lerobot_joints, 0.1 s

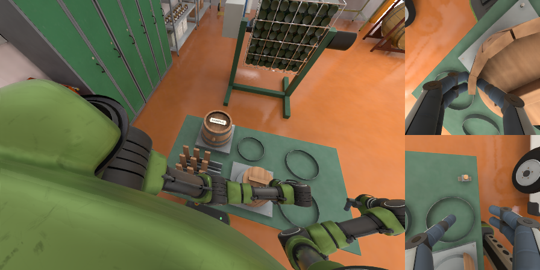R joints 43 13 99 14 -92 120, 427 -576 264, -23 -26 -94, -93 -24 30, 59, tips 0 -39 145, 12 37 146, -12 37 146. L joints -62 28 66 -24 -104 -64, 356 -258 190, -11 -22 -97, 52 82 -24, 13, tips 0 16 145, 12 -15 146, -12 -14 147. Torso joints 784. Base. Camera 92 30 1004, 44 25 -86, 50 -87 0
{"right_j1.pos": 43.1, "right_j2.pos": 13.4, "right_j3.pos": 99.1, "right_j4.pos": 14.4, "right_j5.pos": -91.9, "right_j6.pos": 120.2, "right_grip.pos": 47, "right_thumb_x.pos": 0.0, "right_thumb_y.pos": -38.7, "right_thumb_z.pos": 145.1, "right_index_x.pos": 11.5, "right_index_y.pos": 37.2, "right_index_z.pos": 146.4, "right_middle_x.pos": -11.5, "right_middle_y.pos": 37.2, "right_middle_z.pos": 146.4, "left_j1.pos": -61.8, "left_j2.pos": 27.7, "left_j3.pos": 65.7, "left_j4.pos": -24.0, "left_j5.pos": -104.5, "left_j6.pos": -63.9, "left_grip.pos": 10, "left_thumb_x.pos": 0.0, "left_thumb_y.pos": 15.7, "left_thumb_z.pos": 145.5, "left_index_x.pos": 11.5, "left_index_y.pos": -14.5, "left_index_z.pos": 146.4, "left_middle_x.pos": -11.5, "left_middle_y.pos": -13.6, "left_middle_z.pos": 147.3, "t1.pos": 783.8, "forward.pos": 0.0, "left.pos": 0.0, "turn_left.pos": 0.0}

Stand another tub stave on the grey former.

{"right_j1.pos": 43.1, "right_j2.pos": 13.4, "right_j3.pos": 99.2, "right_j4.pos": 14.4, "right_j5.pos": -91.9, "right_j6.pos": 120.2, "right_grip.pos": 47, "right_thumb_x.pos": 0.0, "right_thumb_y.pos": -38.6, "right_thumb_z.pos": 144.9, "right_index_x.pos": 11.5, "right_index_y.pos": 37.5, "right_index_z.pos": 146.4, "right_middle_x.pos": -11.5, "right_middle_y.pos": 37.5, "right_middle_z.pos": 146.4, "left_j1.pos": -61.6, "left_j2.pos": 27.1, "left_j3.pos": 69.6, "left_j4.pos": -24.4, "left_j5.pos": -107.3, "left_j6.pos": -65.4, "left_grip.pos": 18, "left_thumb_x.pos": 0.0, "left_thumb_y.pos": 20.7, "left_thumb_z.pos": 145.5, "left_index_x.pos": 11.5, "left_index_y.pos": -20.5, "left_index_z.pos": 146.4, "left_middle_x.pos": -11.5, "left_middle_y.pos": -20.6, "left_middle_z.pos": 147.3, "t1.pos": 783.9, "forward.pos": -0.1, "left.pos": -0.1, "turn_left.pos": 0.0}
